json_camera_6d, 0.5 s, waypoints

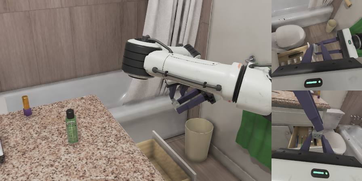R 172 68 1192, -87 49 -1, -25 -43 87, 41. L 164 14 1163, -2 48 88, 96 -24 16, 34. Camera 900, 0 -89 -45
{"right": {"position": [0.172, 0.068, 1.192], "rotation": [-0.418, -0.759, -0.499, -0.253, -0.431, 0.866], "gripper": 0.041}, "left": {"position": [0.164, 0.014, 1.163], "rotation": [-0.289, -0.842, 0.455, 0.957, -0.244, 0.156], "gripper": 0.034}}

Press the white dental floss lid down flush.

{"right": {"position": [0.171, 0.067, 1.192], "rotation": [-0.416, -0.760, -0.500, -0.253, -0.431, 0.866], "gripper": 0.031}, "left": {"position": [0.180, 0.017, 1.169], "rotation": [-0.235, -0.849, 0.474, 0.967, -0.154, 0.205], "gripper": 0.034}}
